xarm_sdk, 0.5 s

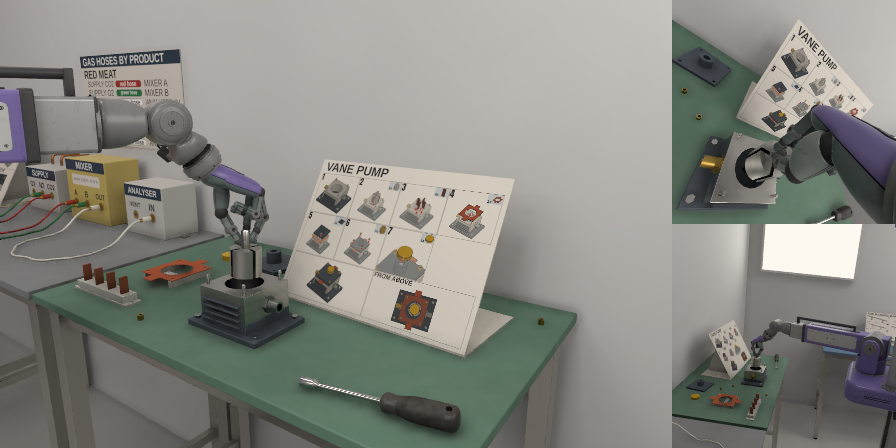R 693 -125 987, 2 -7 -100, 98 -19 3, 5, tips 15 39 122, 23 56 121, 5 61 124, -8 29 64, -17 31 57. Base. Camera 193 -888 1235, 67 70 -25, 72 -69 -1
arm.set_servo_cartesian([692.5, -125.1, 986.7, 178.4, 3.5, 78.9])
arm.set_gripper_position(44)
arm.move_thumb(15.4, 38.6, 121.9)
arm.move_index(22.9, 55.9, 121.4)
arm.move_middle(4.9, 60.9, 123.9)
arm.move_ring(-7.6, 29.0, 64.1)
arm.move_little(-17.0, 30.8, 56.6)
base.move(0.0, 0.0, 0.0)

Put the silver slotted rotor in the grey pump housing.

arm.set_servo_cartesian([692.1, -124.7, 981.7, 178.4, 3.5, 78.9])
arm.set_gripper_position(0)
arm.move_thumb(15.4, 63.6, 109.9)
arm.move_index(21.7, 49.8, 119.9)
arm.move_middle(4.9, 38.9, 111.9)
arm.move_ring(-7.9, 29.2, 63.1)
arm.move_little(-16.9, 30.9, 57.3)
base.move(-0.3, 0.1, 0.0)
